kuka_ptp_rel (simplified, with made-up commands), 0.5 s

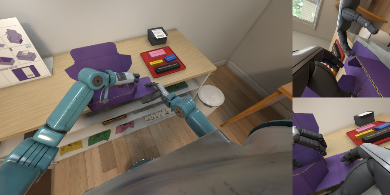R joints -7 16 -9 119 17 -32 66, 474 -157 27, 44 74 -51, 86 -51 0, 92, tips 15 -7 124, 21 100 125, 4 100 125. L joints 52 6 -52 83 51 -54 -51, 545 -92 61, 43 -17 -89, 5 99 -16, 67, tips 15 -6 124, 21 -88 125, 4 -88 125. Torso joints 248. Base. Camera 156 -27 528, 49 -21 -85, -39 -92 0

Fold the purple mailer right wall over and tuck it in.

R: PTP_REL {A1 0.28, A2 -0.06, A3 -0.58, A4 -2.73, A5 0.25, A6 2.42, A7 -0.58}
R: GRIP(91.5)
L: PTP_REL {A1 -1.35, A2 0.49, A3 -1.19, A4 -3.77, A5 0.50, A6 2.57, A7 -3.47}
L: GRIP(66.8)
